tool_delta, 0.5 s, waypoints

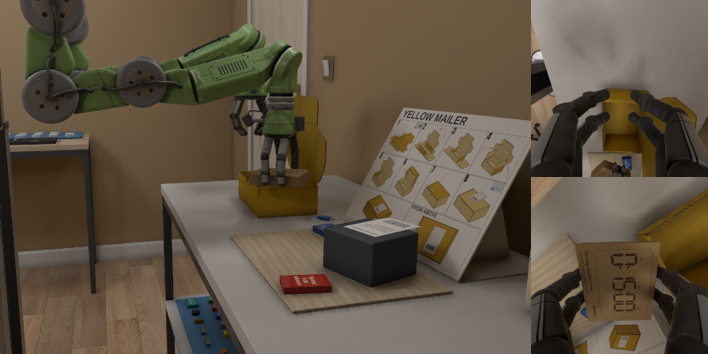R 35 227 1233, 0 100 0, 29 0 96, 92, tips 18 -55 147, 18 53 147, -18 53 147, -18 -55 146. L -41 161 1578, 2 100 -8, 96 0 28, 28, tips 19 22 146, 18 -22 146, -18 -22 146, -18 22 147. Base. Camera 1123, 0 18 98, 100 0 0

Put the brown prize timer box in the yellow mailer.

R565679504500500438485t500507500i500488501m500488501r500514500 L501500500500500500499t500500500i500499500m500500500r500499499
